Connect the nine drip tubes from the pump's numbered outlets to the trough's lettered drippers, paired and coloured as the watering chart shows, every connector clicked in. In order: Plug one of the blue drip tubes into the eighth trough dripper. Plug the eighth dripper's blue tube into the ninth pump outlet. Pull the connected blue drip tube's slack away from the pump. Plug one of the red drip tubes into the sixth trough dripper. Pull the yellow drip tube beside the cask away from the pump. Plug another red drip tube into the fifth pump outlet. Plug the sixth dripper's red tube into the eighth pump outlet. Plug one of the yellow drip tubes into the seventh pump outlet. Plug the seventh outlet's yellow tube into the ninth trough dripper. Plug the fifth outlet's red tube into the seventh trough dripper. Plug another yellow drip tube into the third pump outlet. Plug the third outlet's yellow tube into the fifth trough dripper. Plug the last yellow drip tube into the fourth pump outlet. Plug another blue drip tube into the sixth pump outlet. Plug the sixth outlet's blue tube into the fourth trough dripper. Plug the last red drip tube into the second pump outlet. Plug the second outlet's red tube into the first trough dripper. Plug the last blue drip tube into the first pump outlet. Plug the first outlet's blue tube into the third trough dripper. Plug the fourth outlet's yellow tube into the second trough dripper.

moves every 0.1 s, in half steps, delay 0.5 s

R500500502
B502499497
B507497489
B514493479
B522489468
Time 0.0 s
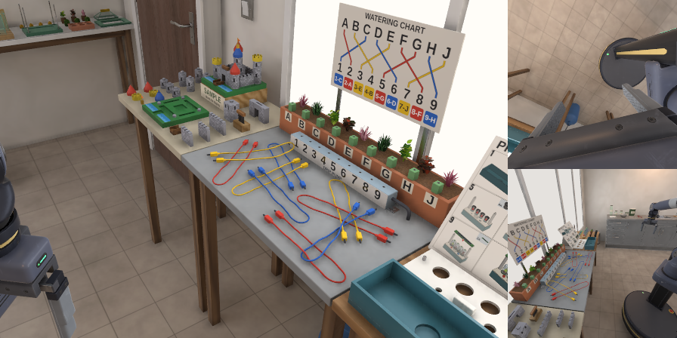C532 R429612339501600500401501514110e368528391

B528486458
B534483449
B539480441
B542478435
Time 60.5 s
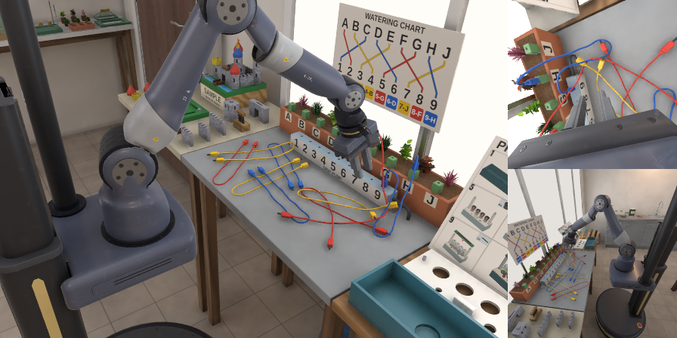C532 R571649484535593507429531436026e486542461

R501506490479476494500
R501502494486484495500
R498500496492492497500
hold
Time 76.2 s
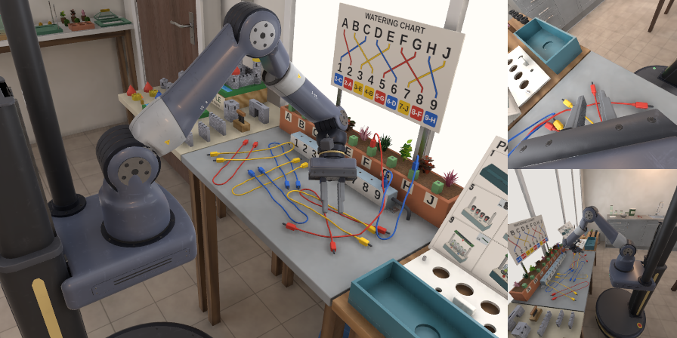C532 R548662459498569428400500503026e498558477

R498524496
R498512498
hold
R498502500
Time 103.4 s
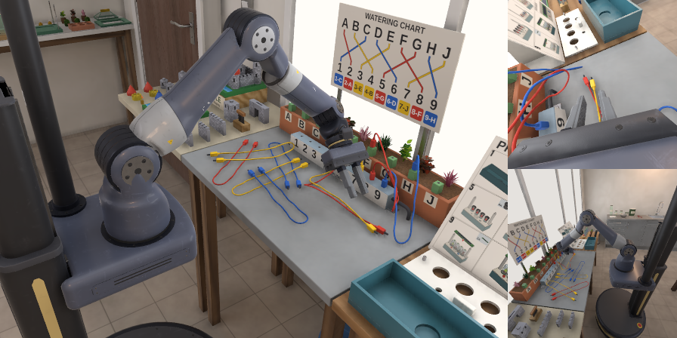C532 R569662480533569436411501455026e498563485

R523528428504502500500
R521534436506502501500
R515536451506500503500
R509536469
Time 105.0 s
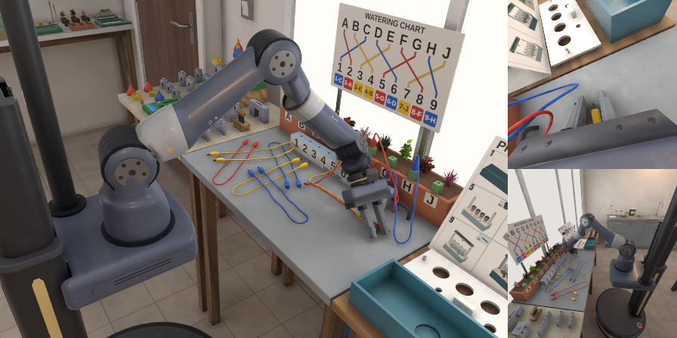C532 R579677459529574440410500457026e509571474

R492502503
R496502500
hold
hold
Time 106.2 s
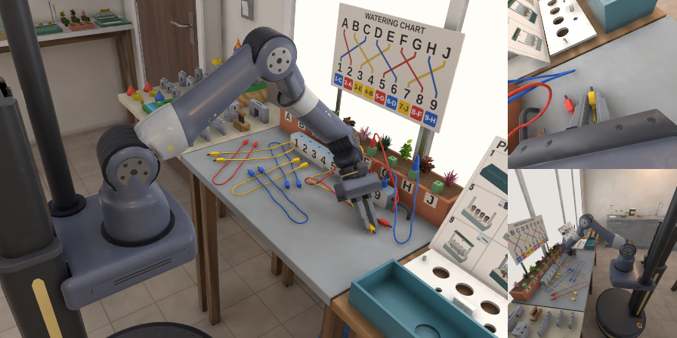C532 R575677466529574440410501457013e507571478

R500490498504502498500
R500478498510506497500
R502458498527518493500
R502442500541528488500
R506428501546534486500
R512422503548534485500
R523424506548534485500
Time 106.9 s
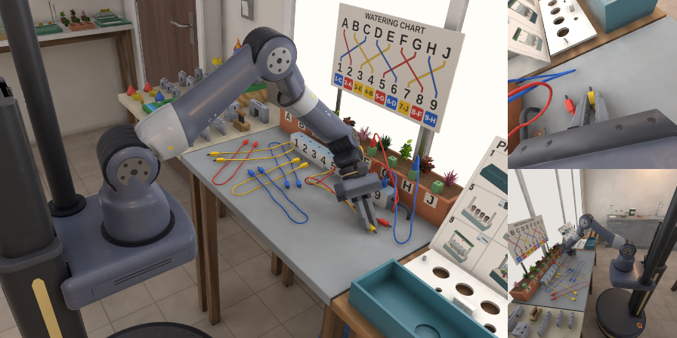C532 R575677466529574440409501458012e507570478

R531428507548534487500
R545438511548534487500
R555446514548534485500
R561456516548532485500
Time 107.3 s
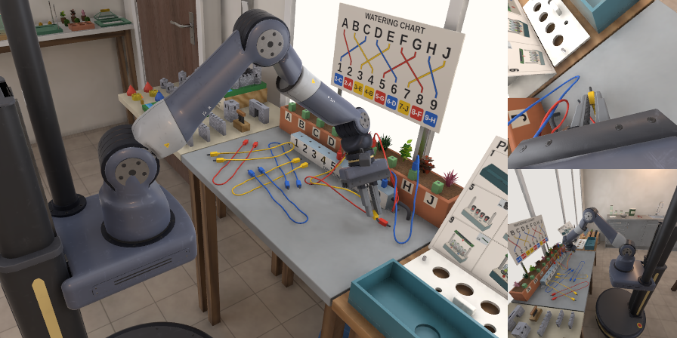C532 R576665467526586456404517477012e502559470

R567462517548532485500
R572470519548534485500
R572478519548534485500
R568486519548534483500
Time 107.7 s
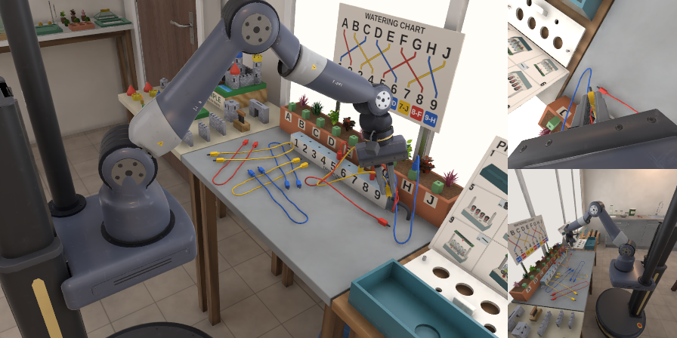C532 R584650469528594483405530512012e497551461

R562492518548534483500
R551500515548534485500
R539508514548534485500
R525514511542530486500
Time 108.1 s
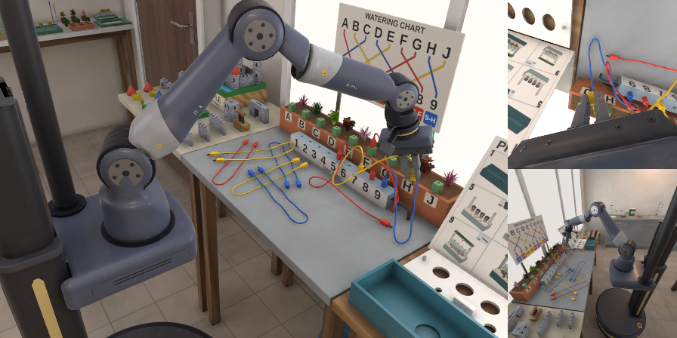C532 R598641473537593508416529546012e500553456

R513516507533524487500
R506512505519514492500
R502508502
hold
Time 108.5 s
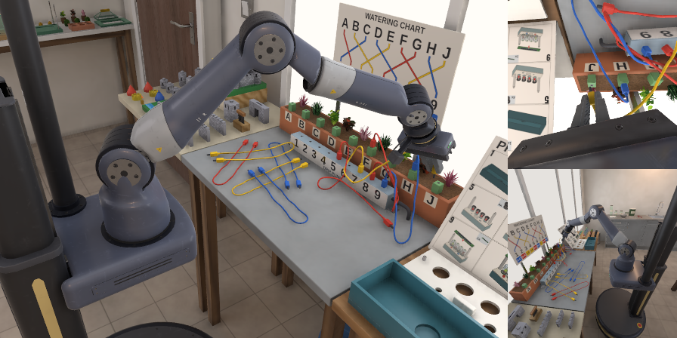C532 R612639477552581529434516574012e505558452

hold
hold
hold
R496504500
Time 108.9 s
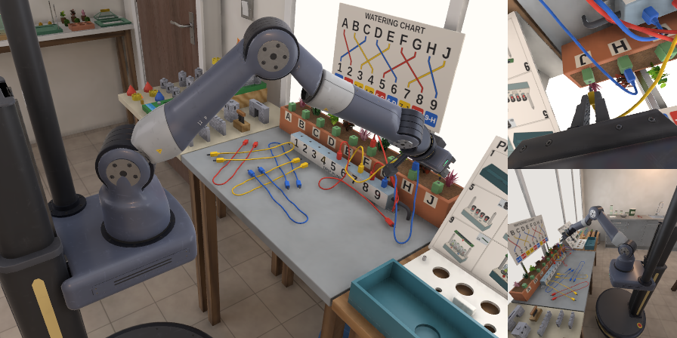C532 R617642478564567537450501586012e506560451

R496508500
R496512500
R498512500
R498514500
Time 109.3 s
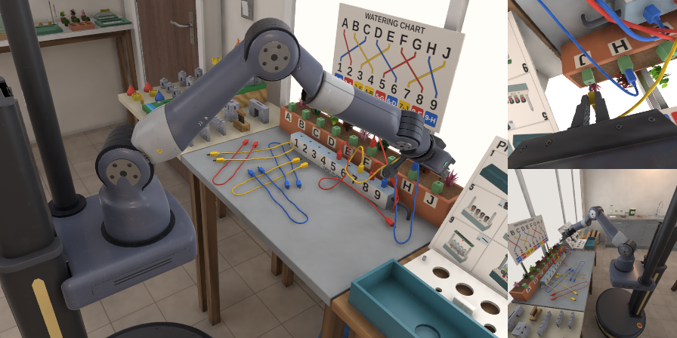C532 R617643479564567537450501586012e507560451

R496518498
R496524498
R496528498
R496526498
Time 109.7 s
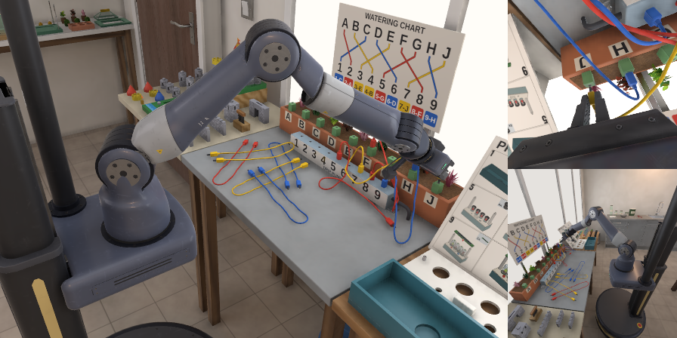C532 R617644479564567537450501586012e507561451

hold
R496518498
hold
R496516498
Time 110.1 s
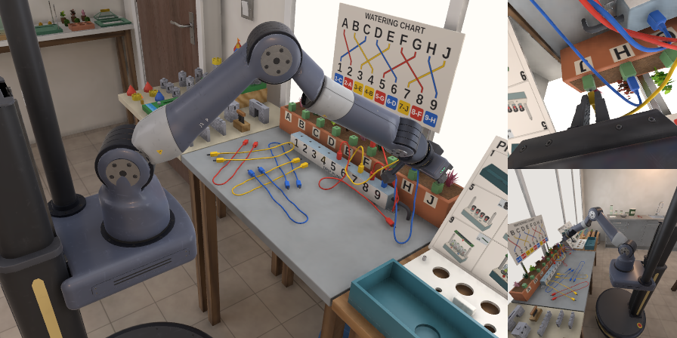C532 R617647479565566537450501586012e508562451

R496510498
R496504498500500504514
R496502498500500504500
hold
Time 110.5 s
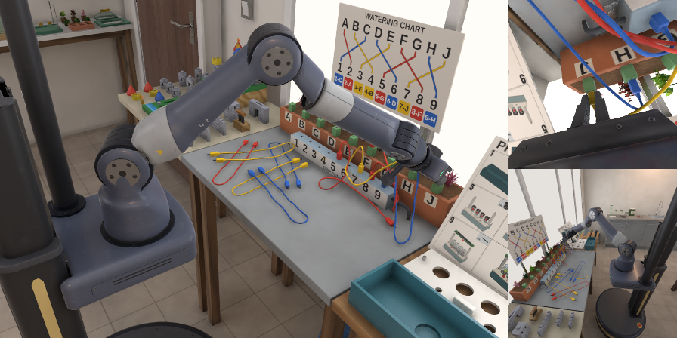C532 R617648479565566537450501586012e509563451

hold
hold
hold
R498498500
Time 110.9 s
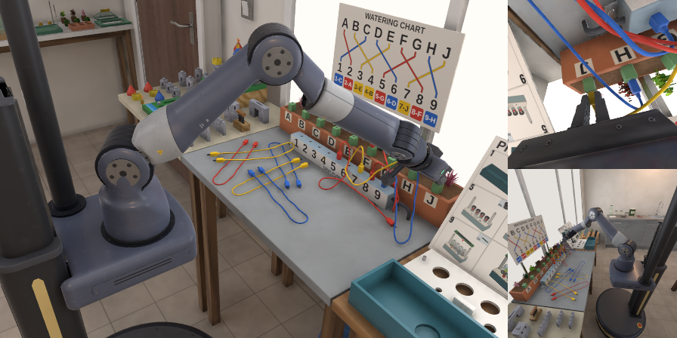C532 R616648479565566538449500586015e508563451

hold
R498498502
hold
hold
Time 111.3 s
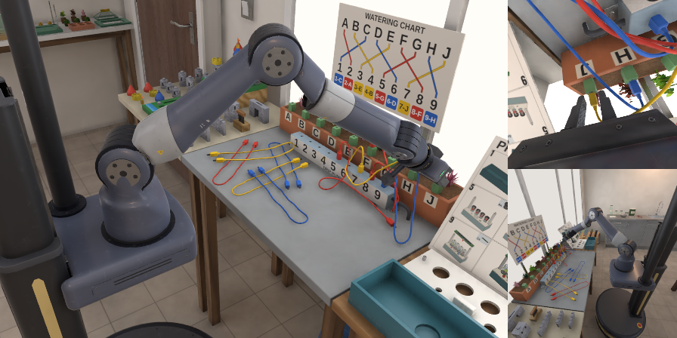C532 R616648479564567537450500586026e508563451

hold
R494494497
R489492493
R481486488
R475482485
R470478483498500500500
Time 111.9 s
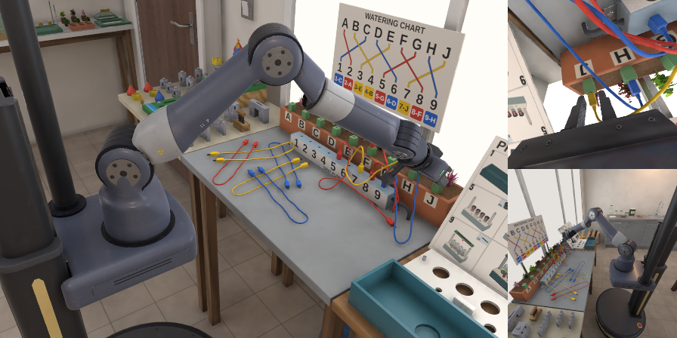C532 R616648479564567537450500586026e508563451

R466478480496496500500
R464478480482480500500
R462480482468464501500
R462480482462456500500
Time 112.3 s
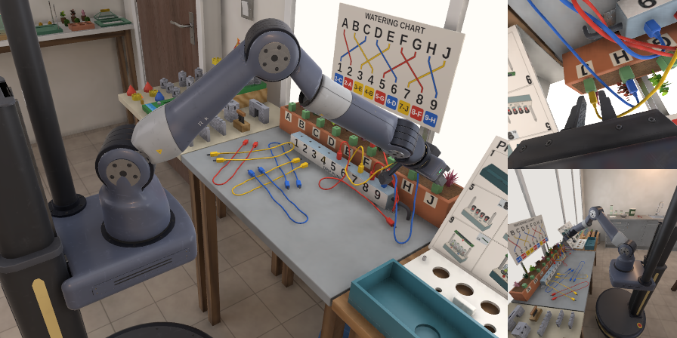C532 R614646477564567537450500586026e507560451

R462484482460454500500
R460486482460456500500
R457488484460456500500
R457494486462456500500
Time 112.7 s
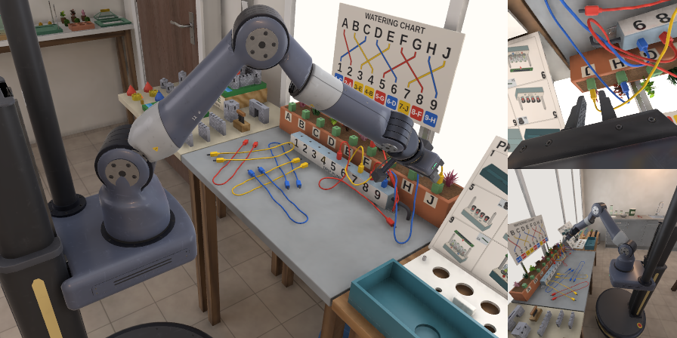C532 R606642473560571537441509580026e502554449

R457500490462456500500
R457506492460456500500
R456510496460456500500
R458516498462456500500
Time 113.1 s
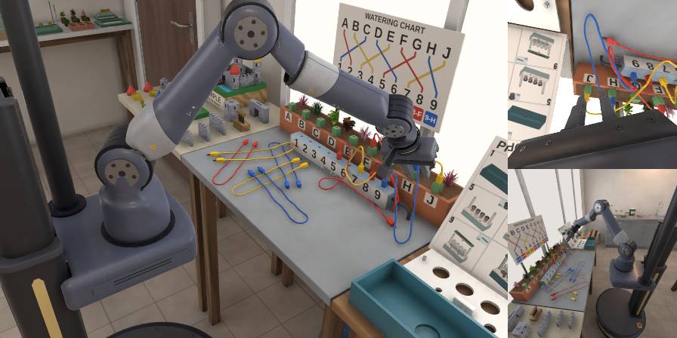C532 R598639469549581532419529550026e497549448

R462520500460456500500
R464524502460456500500
R465526505462456500500
R467530505462456500500
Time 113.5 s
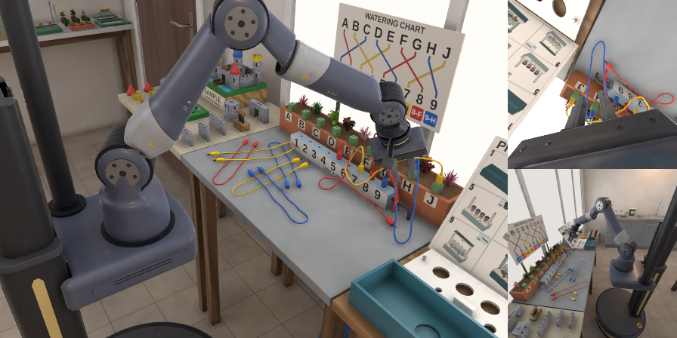C532 R590639467541588523409538515026e493546449

R469532507460456500500
R471532507460456500500
R473532507462456500500
R479532508462456498500
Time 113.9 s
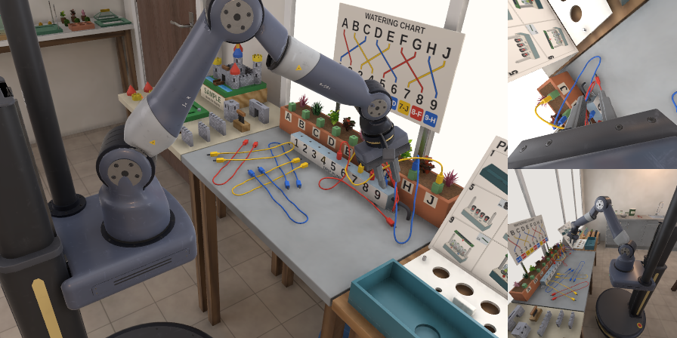C532 R581644467536593506412536467026e490544453

R483532508462458498500
R491526509474470499500
R497522508486484501500
R500516504494494499500
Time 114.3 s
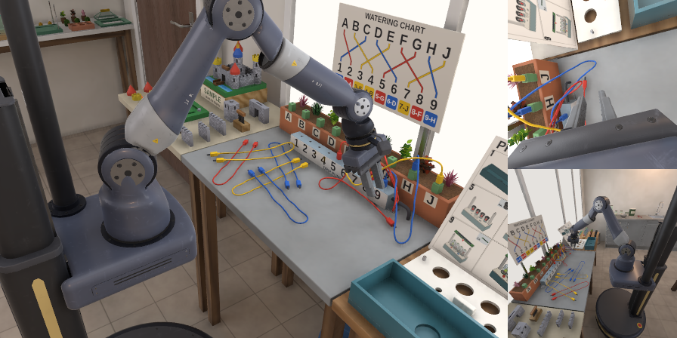C532 R574652469536593490430520431026e489544459

R502510502
R502506502
hold
R500500500
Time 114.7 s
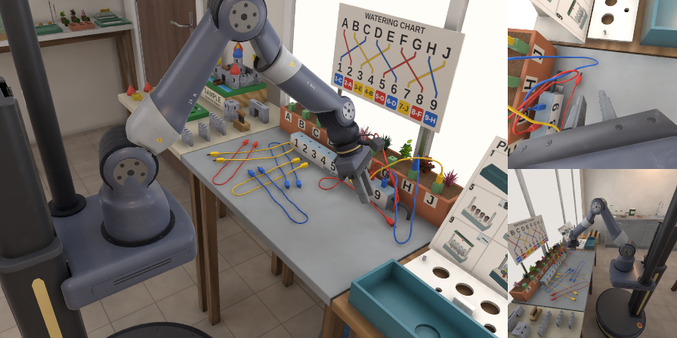C532 R572658471541589479452502413026e491546464

hold
hold
hold
hold
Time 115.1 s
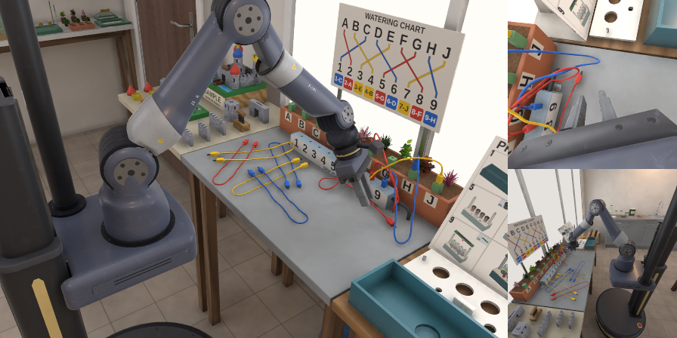C532 R572661472542588478453500412026e492548466

R500508500498502498500
R504518500495504493500
R518526506493506489500
R531532509493508487500
R545532513493510487500
R553532513493510487500
R547534509493508489500
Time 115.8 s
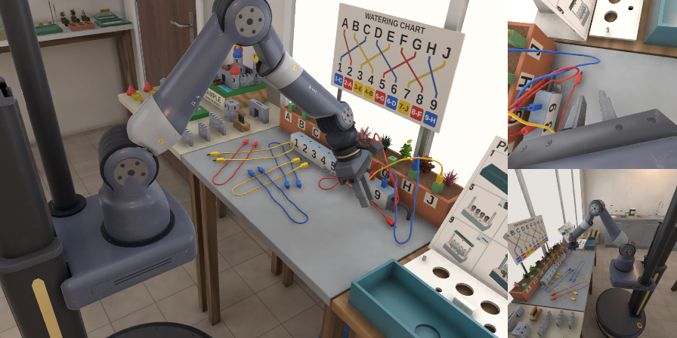C532 R573662472543587477452500412026e493549466

R534532501495504491500
R518524498
R506514497
R500508496
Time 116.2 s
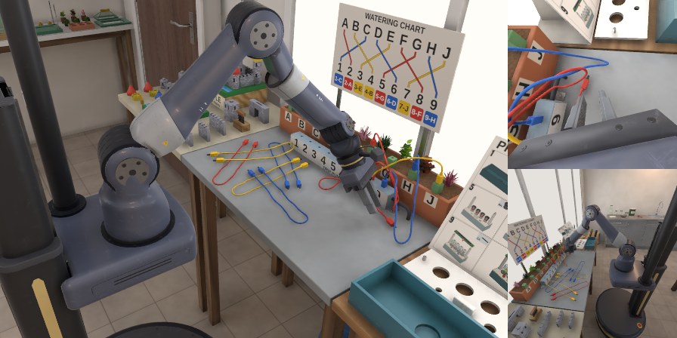C532 R581669475548582469446500416026e499556471

R496508496
R487504493500502500500
R477500488500506500500
R469498485500512498500
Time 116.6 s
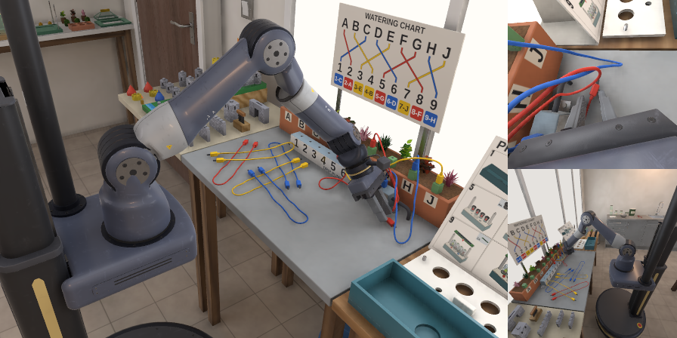C532 R587676475551579465444500417026e505566474

R464498482498520498500
R459498484496524496500
R461498486496526496500
R465498486498524498500
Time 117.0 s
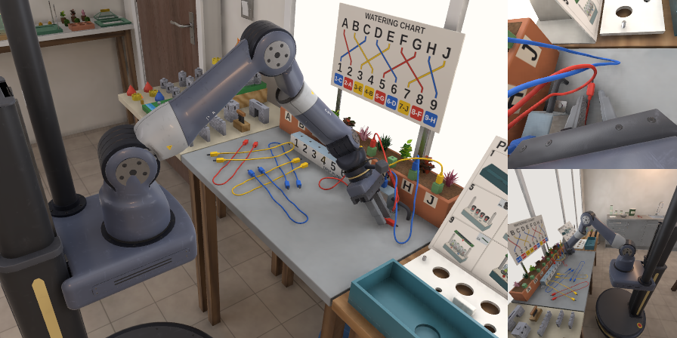C532 R586677474551579465443500418026e506567474

R473498489500520500500
R486500495
R496500500500504500500
hold
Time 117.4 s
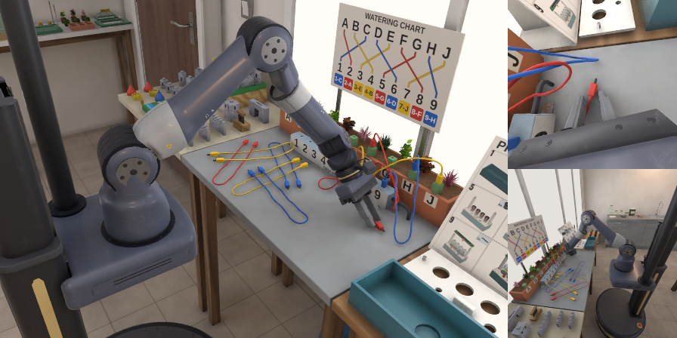C532 R578677471547577456431501427026e504565476

hold
R498498498
hold
hold
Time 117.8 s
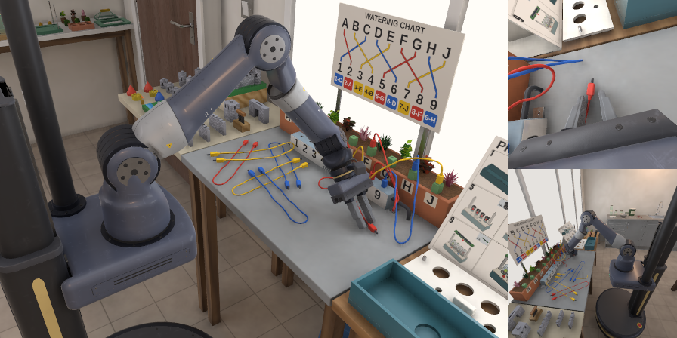C532 R574677469542577451423501436026e503565477

R500498496
hold
hold
hold
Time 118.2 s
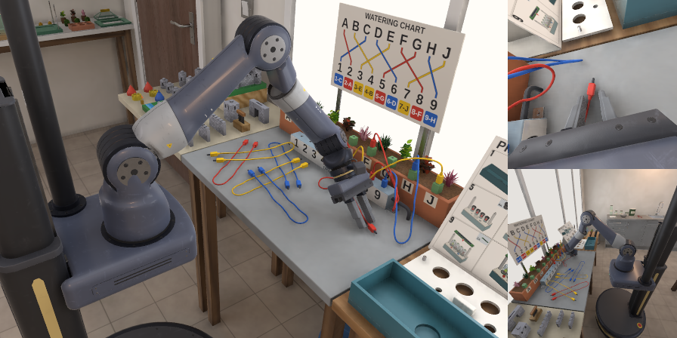C532 R574677469542576451423501436026e504565477

R501496494494520497500
R503492488488542495500
R505496486489548493500
R506502484491544493500
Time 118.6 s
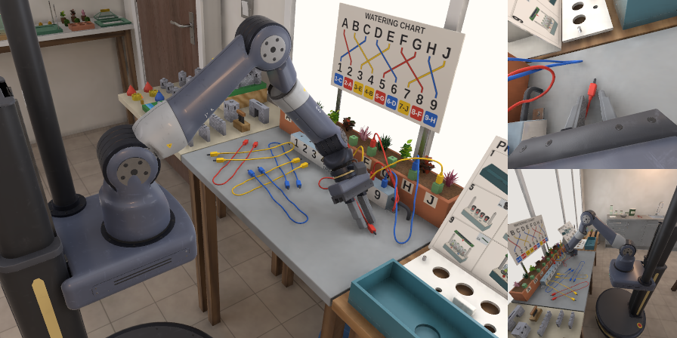C532 R574677469542576451423501436026e504565477

R503506488492528497500
R501504494496510500474
R498502496
hold
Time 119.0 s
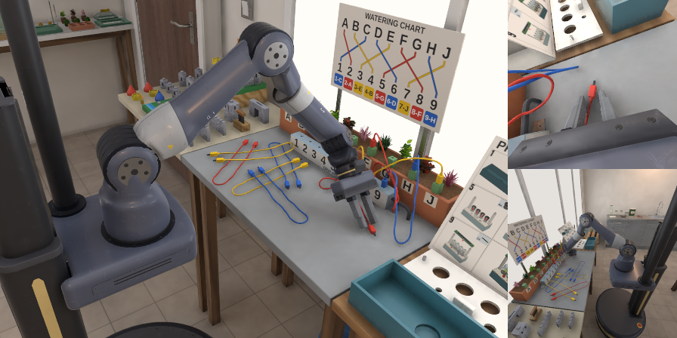C532 R575676468533573440412500452026e505568479

hold
hold
hold
R500490498506502499500
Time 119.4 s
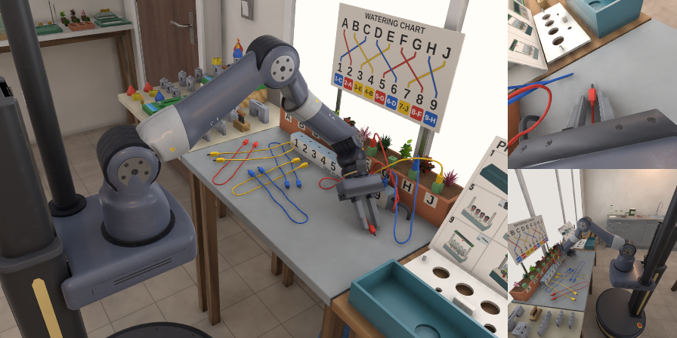C532 R576677466523569432405500468019e509576481

R500474498512506497500
R500450500527514493500
R500436504539522490500
R503422510545526488500
R506416519545526488500
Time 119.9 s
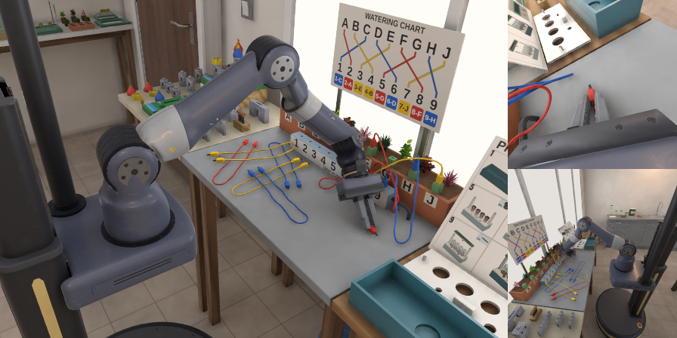C532 R575677466523569432405500468012e509576481

R511414529548526487500
R516420542548526487500
R521432552545526488500
R524440563547528489500
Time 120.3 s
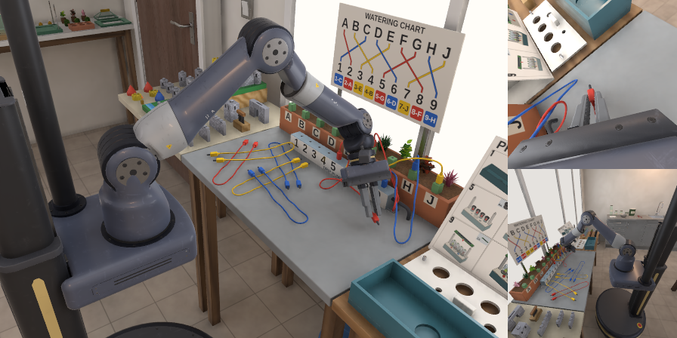C532 R576666466520582446402512482012e505565475

R527448567548528487500
R529456571548526487500
R530464577548526487500
R532474578548526487500
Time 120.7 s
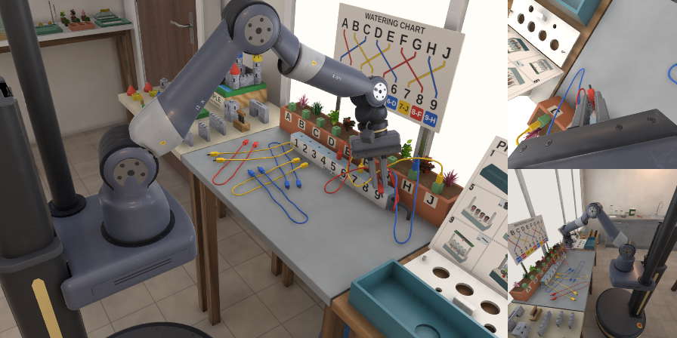C532 R579648474520594474403523508012e497553467

R533486574548526487500
R532500565546526486500
R527514551546526486500
R522524536548526487500
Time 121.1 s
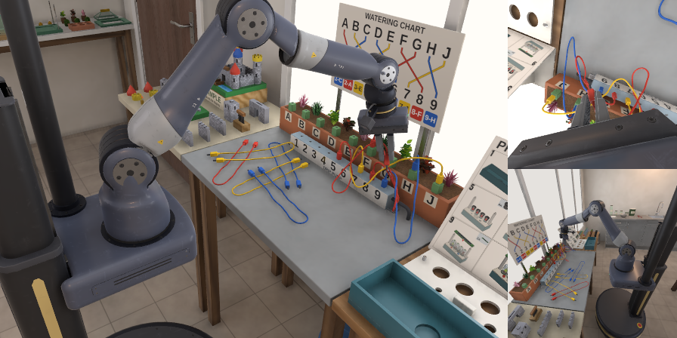C532 R585638490527596503410524536012e495550464

R516526520543524488500
R511524509535520489500
R506518503519512494500
R502510500506504499500
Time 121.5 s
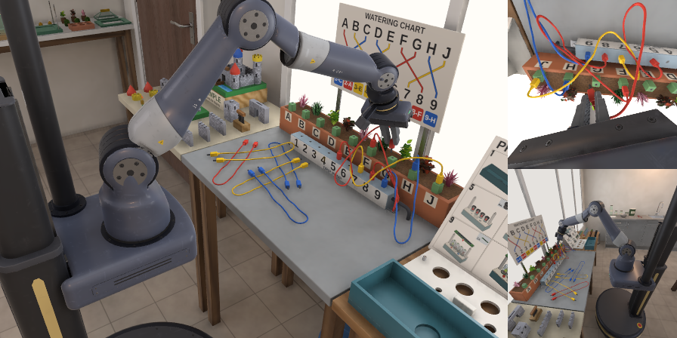C532 R592635505539587529422515560012e495550465

hold
hold
hold
hold
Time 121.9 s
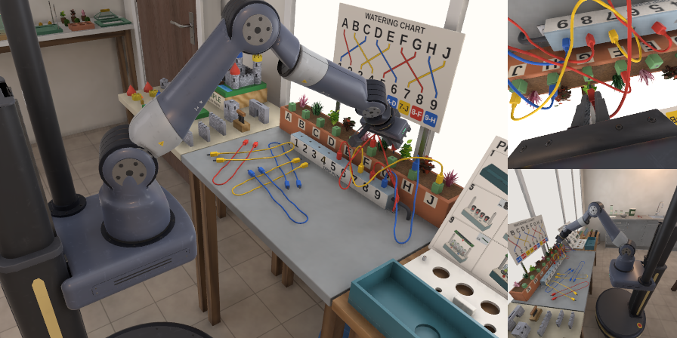C532 R596641509551573545433501575012e497552463

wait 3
R496504500
R496510502
R496512502
R498512500
R498514498
R496518500
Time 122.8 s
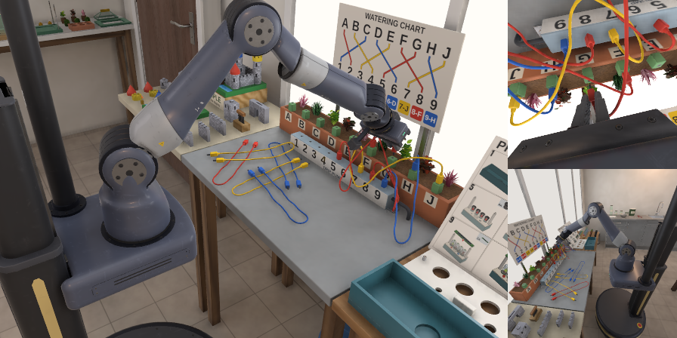C532 R596641509552572546434500575012e498553463

R498524500
R498528500
R498526500
hold
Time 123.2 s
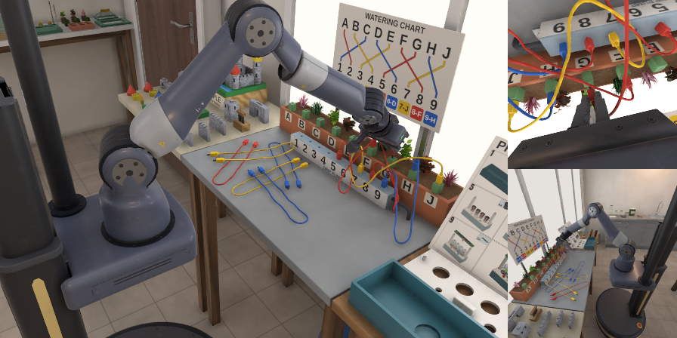C532 R596644510552572546434500575012e499554464

hold
R496510500
R496504500498500502514
R496502500
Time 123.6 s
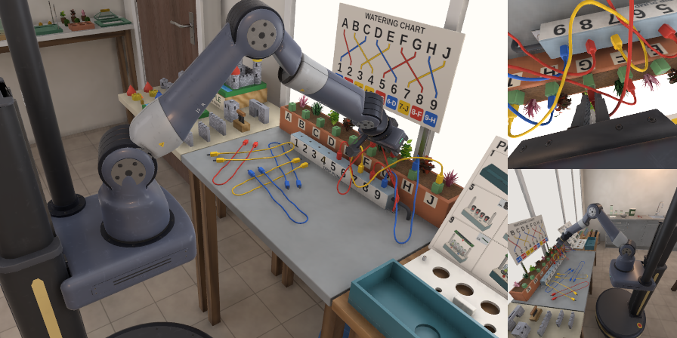C532 R596646510553571546434501575012e500555464

hold
hold
hold
hold
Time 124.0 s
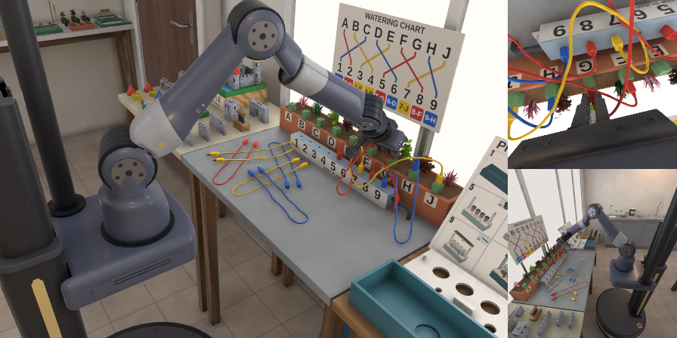C532 R596647510553571546434500575012e500555464

R494492495
R489486491
R481478486
R474472483498498502500
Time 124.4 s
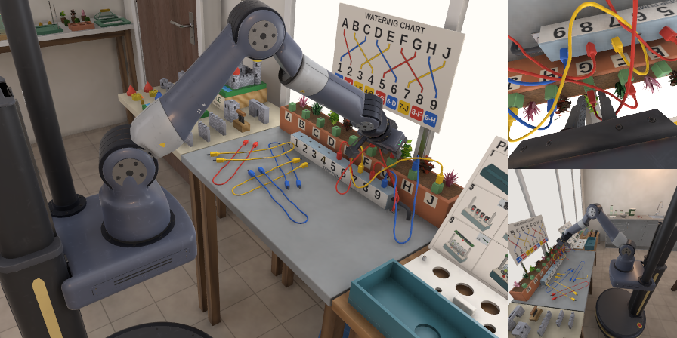C532 R596647510552572546434501575026e500555464

R465468484484488500500
R457470486468476499500
R451476491458470498500
R446482497454468497500
